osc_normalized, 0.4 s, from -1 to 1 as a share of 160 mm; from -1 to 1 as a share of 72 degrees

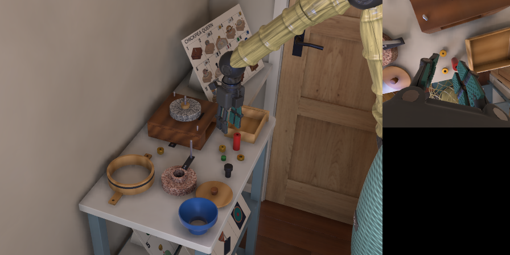R 599 -346 123, 1 0 -100, -72 -69 -1, 44. Camera 504 1055 1158, 13 -79 -60, -99 -16 0

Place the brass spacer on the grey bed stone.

[-0.280, 0.193, -0.268, 0.000, 0.000, -0.172, 0.22]
